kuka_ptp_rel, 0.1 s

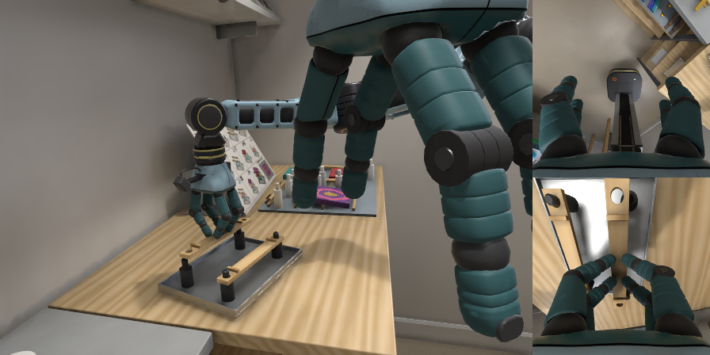R joints 45 65 -38 76 70 -94 54, 487 -494 93, 0 0 -100, 61 -79 0, 6, tips 18 -14 130, 19 8 131, -19 8 131, -19 -14 131. L joints 107 17 -88 77 -76 101 -29, 497 40 303, 0 0 -100, 0 -100 0, 112, tips 19 66 131, 19 -66 131, -19 -66 131, -19 66 131. Torso joints 712. Base. Camera 613 177 372, -32 -91 -26, -94 35 -6

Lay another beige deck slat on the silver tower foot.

R: PTP_REL {A1 0.52, A2 -0.44, A3 -0.27, A4 -0.76, A5 -0.58, A6 -0.13, A7 -0.60}
R: GRIP(0.0)
